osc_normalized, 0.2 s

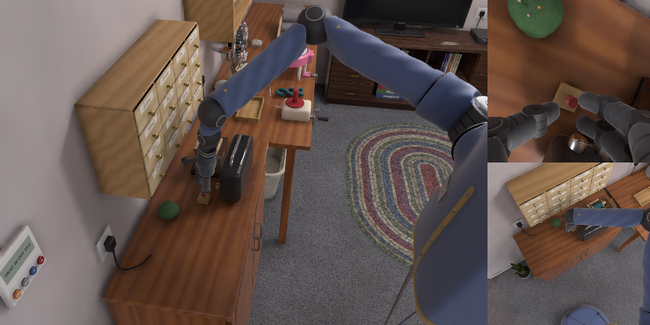R 899 -204 93, 19 -11 -98, 44 -88 19, 20, tips 0 -22 176, 15 21 178, -15 20 178. Camera 424 762 1074, 24 -73 -63, -95 -32 0

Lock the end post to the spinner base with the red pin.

[0.015, -0.024, -0.110, 0.008, 0.013, 0.002, 0.74, 0.000, 0.000, 0.000, 0.000, 0.000, 0.000, 0.000, 0.000, 0.000]
